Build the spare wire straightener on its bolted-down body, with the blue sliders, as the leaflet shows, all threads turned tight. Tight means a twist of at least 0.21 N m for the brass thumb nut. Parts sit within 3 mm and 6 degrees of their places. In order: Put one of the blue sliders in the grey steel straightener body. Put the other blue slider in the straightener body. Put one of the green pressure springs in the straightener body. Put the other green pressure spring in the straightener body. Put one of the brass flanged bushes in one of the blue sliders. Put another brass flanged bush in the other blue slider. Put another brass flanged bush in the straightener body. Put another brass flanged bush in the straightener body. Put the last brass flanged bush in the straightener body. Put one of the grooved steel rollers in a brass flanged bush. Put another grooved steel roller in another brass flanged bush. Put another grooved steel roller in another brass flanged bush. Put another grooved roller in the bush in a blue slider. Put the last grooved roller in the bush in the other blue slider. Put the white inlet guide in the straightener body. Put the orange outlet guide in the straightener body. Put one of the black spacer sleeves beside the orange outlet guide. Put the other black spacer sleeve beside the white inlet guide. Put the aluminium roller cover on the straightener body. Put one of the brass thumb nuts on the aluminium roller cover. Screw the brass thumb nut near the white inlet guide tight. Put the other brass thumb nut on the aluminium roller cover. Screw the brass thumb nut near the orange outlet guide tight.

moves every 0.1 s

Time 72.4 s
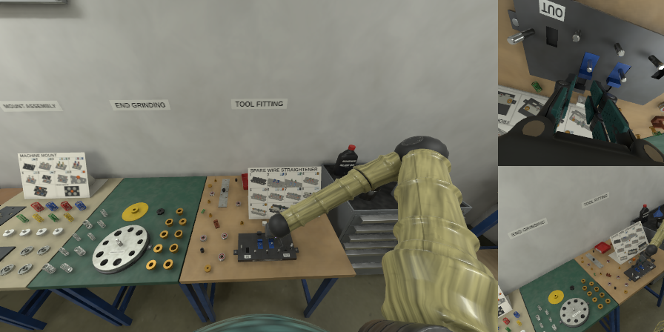C535 R528688368498591542400499495027e627566354 E483536

R513484513502494500500e522490481
R520493522504490500500e529495476
R526500528505487500506e534499471
R529503531505486501500e536502467
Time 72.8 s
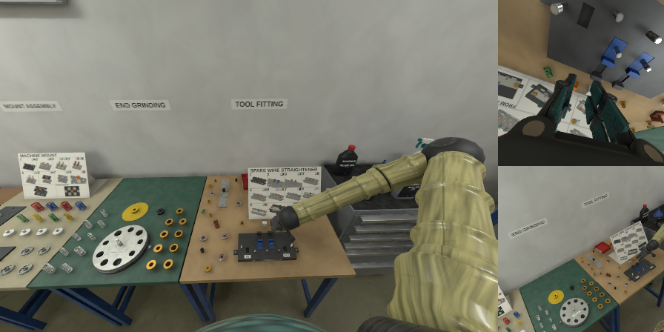C535 R536684377491589546402500481028e639563344 E483536

R530502532505486501500e534505466
R527502528505487501500e529504470
R523502524504488501500
R517502518503491501500
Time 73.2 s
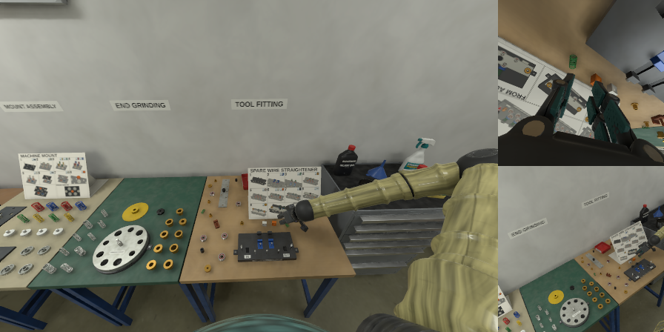C535 R548686390480585548408500462033e651565331 E483536

R512502513502494501500
R507503507502497501500
R503505503501498500500
R501505501
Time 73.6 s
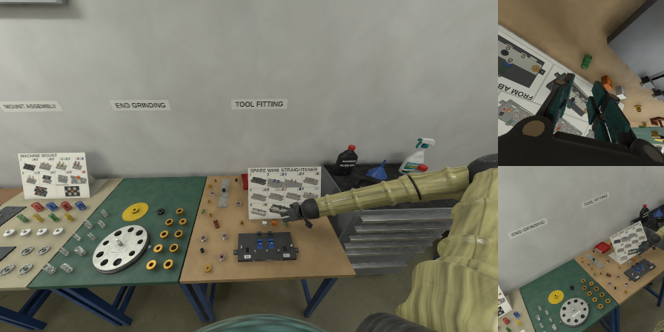C535 R552687394476584549410500456033e654565328 E483536

R499503500
R499502500
R499501500
R499501499
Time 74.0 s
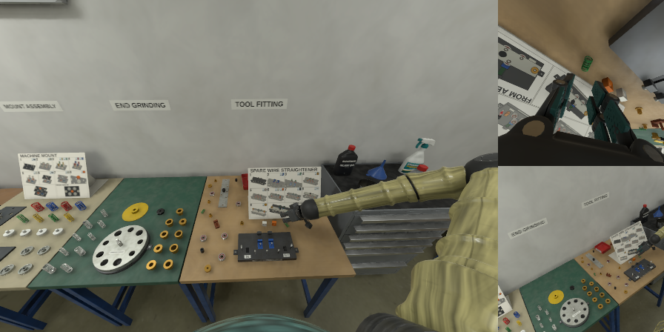C535 R552689394476584549410500456033e653566329 E483536

hold
hold
R500503499
R501508499500501500500
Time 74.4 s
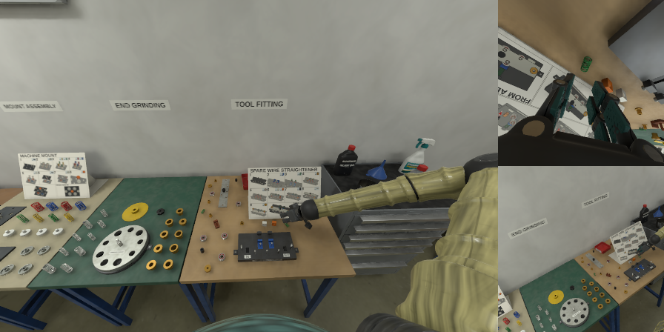C535 R552689394476584549410500456033e653566329 E483536

R501513499
R500515500
R500515499
R500512499
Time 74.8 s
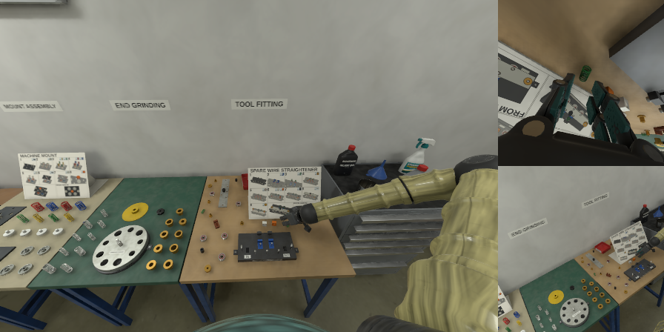C535 R552696393476584549410500457033e651569332 E483536

R500508499
R500505500
R499502500
hold
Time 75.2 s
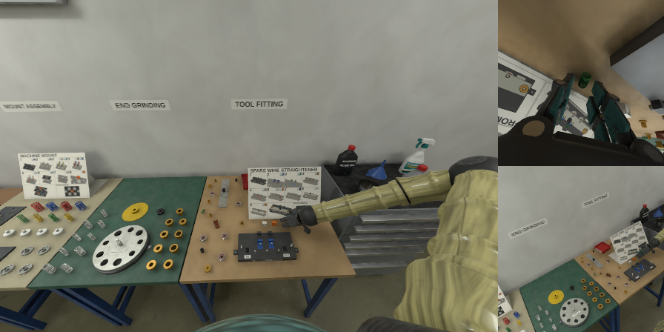C535 R553699394476584549410500457033e651571333 E483536

hold
R500500499500500500474
hold
hold
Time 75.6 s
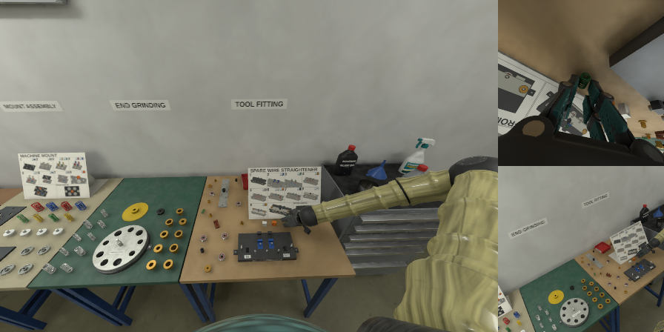C535 R553699393476584549410500457014e651571333 E483536

R499499500
hold
hold
hold
R499494500
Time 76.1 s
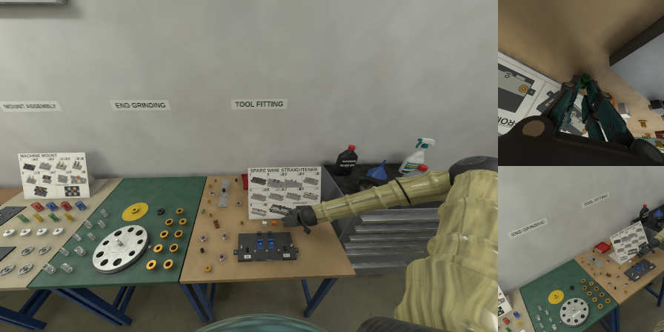C535 R552698393476584549410500457014e651571333 E483536

R499488499500501500500e506497493
R499480498500504500500
R498475498500510500500
R495481496499520500500
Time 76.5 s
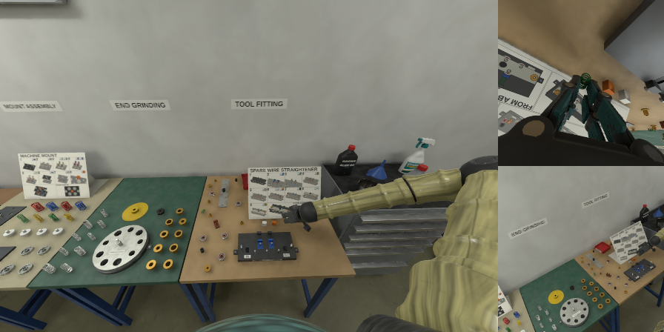C535 R552689393482584551406499467014e653568330 E483536

R493491494498530499500
R491497492499535499500
R491499492499537499500e467504536
R491499491499537500500e463504536
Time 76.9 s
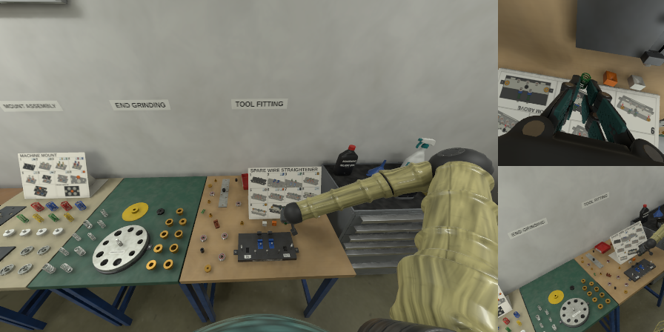C535 R549688390506585552401499512014e643569341 E483536

R491499490499537500500e463504534
R491500490499537500500e463506531
R491500491498537500500e465507527
R491500491498537500500e469508523
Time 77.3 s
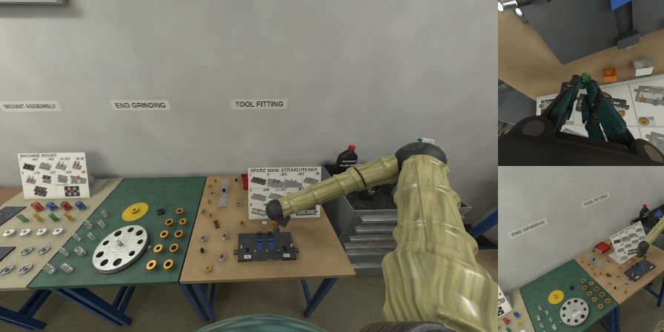C535 R545688385534586537427499568014e628571354 E483536

R491499490499537500500e473510519
R491499490499537500500e476509516
R490499490499537501500e482508512
R490500490500537501500e486509509
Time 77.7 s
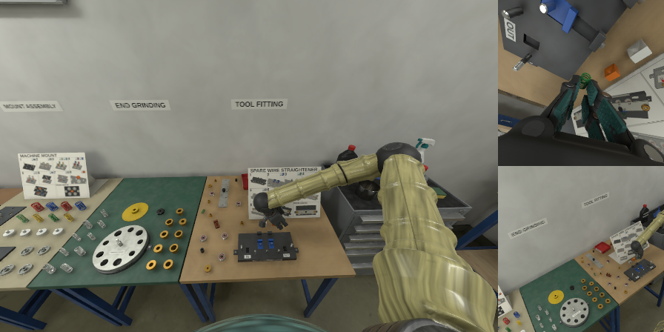C535 R542687381547587513474500597014e618575361 E483536

R491500490500537501500e490511506
R490499490499537501500e493511504
R490499490499537502500e498510501
R490499491500537501500e503509499
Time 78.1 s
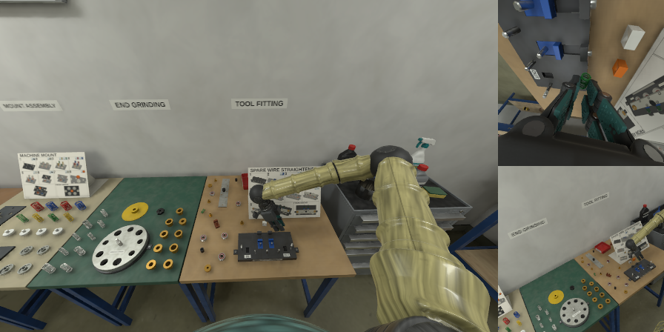C535 R537686377546588486530500595014e615579363 E483536

R490499491501537501500e506507497
R490500490501536501500e509508495
R490499491501537502500e511507493
R490499490500537502500e514507491
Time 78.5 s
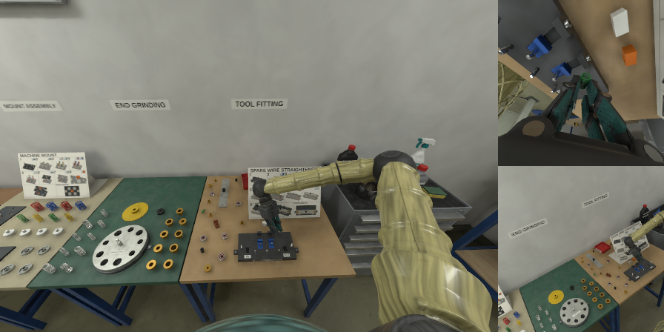C535 R533687373530589465576499565014e619583361 E483536

R490499491501536501500e518505489
R490500491501534501500e517504489
R491499493501532501500e518503488
R492499494501526501500e516503489
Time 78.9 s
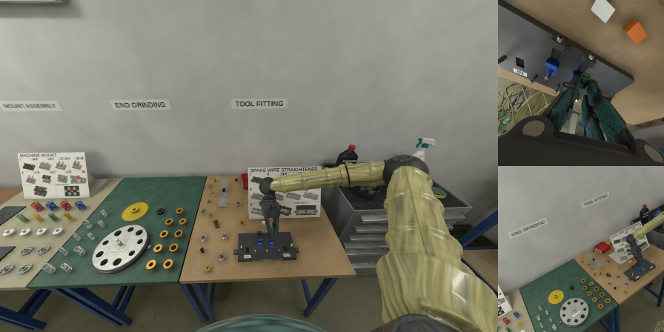C535 R529686370512589457597499525014e625584356 E483536

R494501495500519501500e513503491
R496503497500512501500e508504494
R498506499500507500500e504504497
R499505499
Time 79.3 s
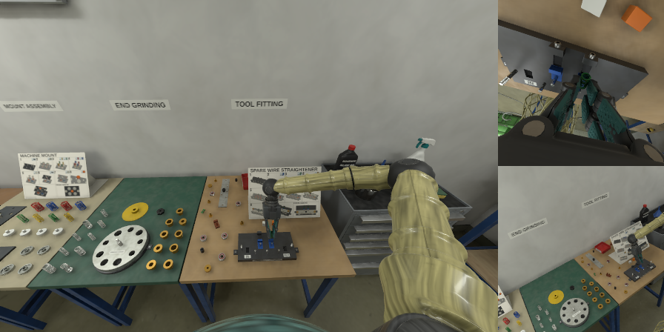C535 R527688368502589455600500504014e629586354 E483536

R500503500501500500500
R500502500
hold
R499501499
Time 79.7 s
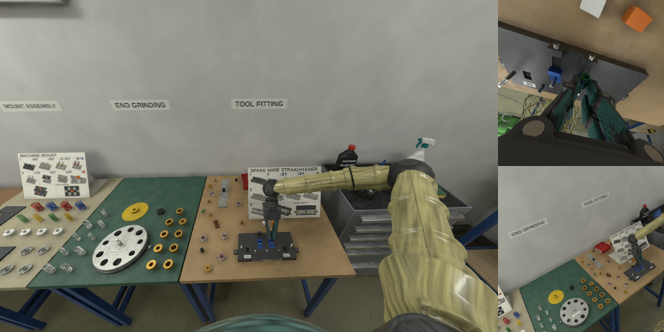C535 R527688368502590456600500504014e629586354 E483536

hold
R500500500
R500500500
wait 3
R500500500
R500502501
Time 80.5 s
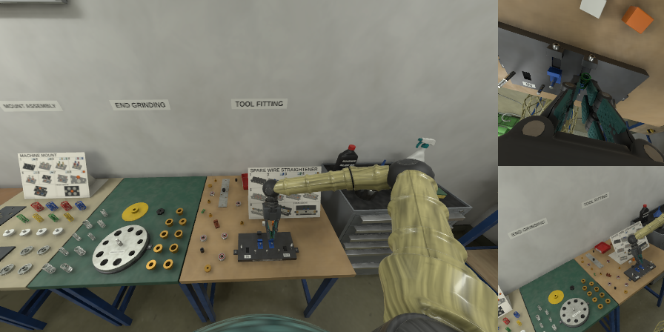C535 R528689368502590456600500504014e629586354 E483536

R499503501
R499503501
R500503500
R500502498
